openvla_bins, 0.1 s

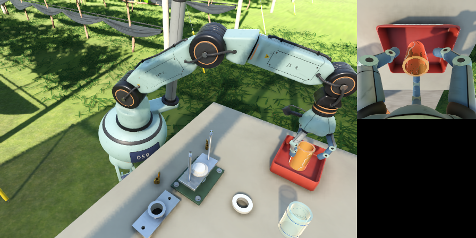R 417 98 696, 0 80 60, 93 -23 30, 79, tips 0 -48 146, 40 24 146, -42 24 147. Camera 581, 0 -80 -60

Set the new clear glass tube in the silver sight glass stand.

128 122 123 128 128 128 144 128 128 128 128 128 128 128 128 128
